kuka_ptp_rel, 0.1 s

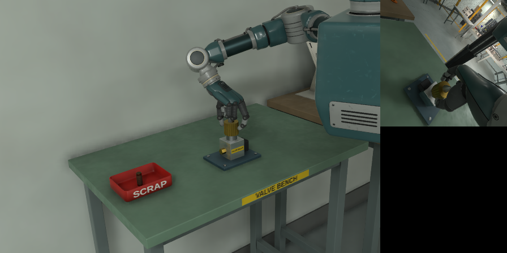R joints 87 45 -103 83 113 -103 -142, 467 -231 118, 0 1 -100, -100 2 0, 49, tips 15 15 125, 23 79 125, 6 80 125, -10 40 66, -21 39 59. Torso joints 767. Base. Camera -107 854 604, 52 -77 -37, -84 -54 -6

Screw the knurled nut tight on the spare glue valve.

PTP_REL {A1 0.61, A2 -0.94, A3 -1.18, A4 1.38, A5 -2.83, A6 -0.60, A7 -4.76}
GRIP(35.0)
SET_index({index_x 0.0, index_y -1.6, index_z 0.0})
SET_middle({middle_x 0.0, middle_y -1.4, middle_z 0.0})
SET_torso({t1 1.3})
